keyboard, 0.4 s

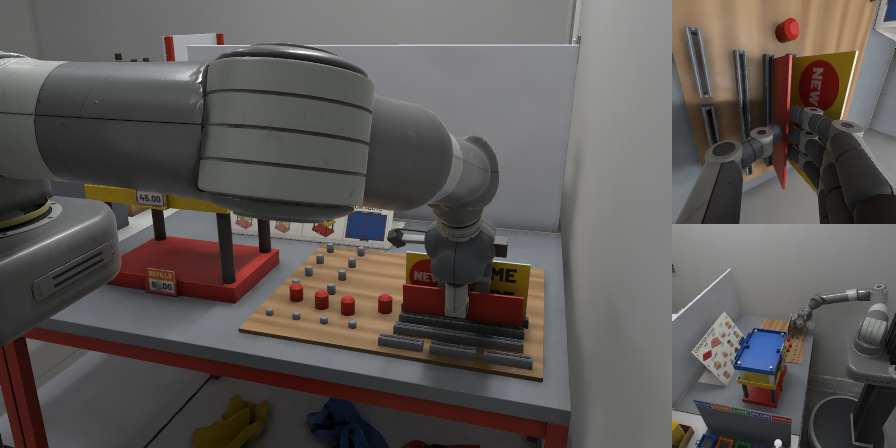R 194 414 847, 17 84 52, 27 -55 79, 1, tips 0 -14 176, 30 10 177, 0 10 178, -30 11 177. Base. Camera 491, 0 33 94, 100 1 0

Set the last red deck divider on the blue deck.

> a33 r66 w8 k2 q2 l1 x1
